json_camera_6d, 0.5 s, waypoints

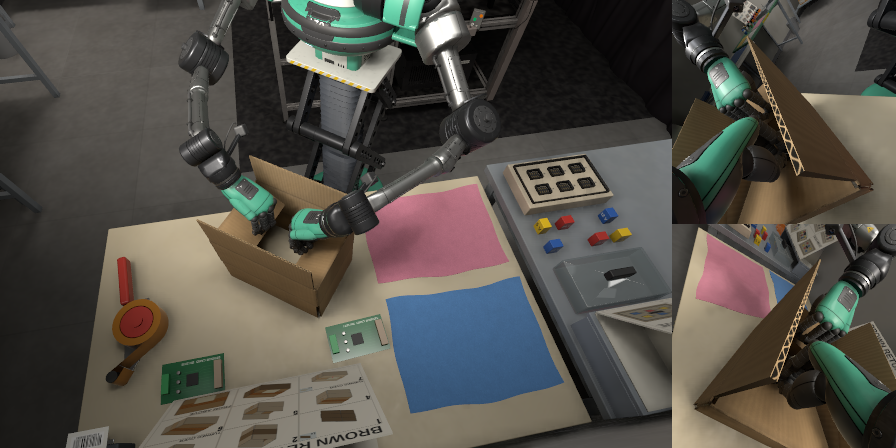R -169 -8 871, -4 57 82, 90 38 -22, 0, tips 14 47 120, 23 51 126, 3 50 125, -13 51 122, -27 53 109. L -53 38 844, -2 56 83, 90 37 -23, 0, tips 15 -57 116, 24 -48 124, 4 -47 124, -13 -51 121, -27 -53 109. Base. Camera 1711, 0 -51 -86
{"right": {"position": [-0.169, -0.008, 0.871], "rotation": [0.443, -0.726, 0.526, 0.896, 0.384, -0.224], "gripper": 0.000, "thumb": [0.014, 0.047, 0.120], "index": [0.023, 0.051, 0.126], "middle": [0.003, 0.050, 0.125], "ring": [-0.013, 0.051, 0.122], "little": [-0.027, 0.053, 0.109]}, "left": {"position": [-0.053, 0.038, 0.844], "rotation": [0.437, -0.738, 0.514, 0.899, 0.374, -0.228], "gripper": 0.000, "thumb": [0.015, -0.057, 0.116], "index": [0.024, -0.048, 0.124], "middle": [0.004, -0.047, 0.124], "ring": [-0.013, -0.051, 0.121], "little": [-0.027, -0.053, 0.109]}, "base": [0.000, 0.000, 0.000]}

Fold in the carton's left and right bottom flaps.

{"right": {"position": [-0.168, -0.010, 0.865], "rotation": [0.443, -0.726, 0.525, 0.895, 0.385, -0.223], "gripper": 0.000, "thumb": [0.020, 0.077, 0.103], "index": [0.020, 0.031, 0.115], "middle": [0.004, 0.040, 0.119], "ring": [-0.013, 0.051, 0.122], "little": [-0.027, 0.053, 0.109]}, "left": {"position": [-0.054, 0.035, 0.839], "rotation": [0.445, -0.735, 0.511, 0.895, 0.381, -0.232], "gripper": 0.000, "thumb": [0.009, -0.042, 0.121], "index": [0.025, -0.054, 0.126], "middle": [0.004, -0.050, 0.125], "ring": [-0.013, -0.051, 0.121], "little": [-0.027, -0.053, 0.109]}, "base": [0.000, 0.000, 0.000]}
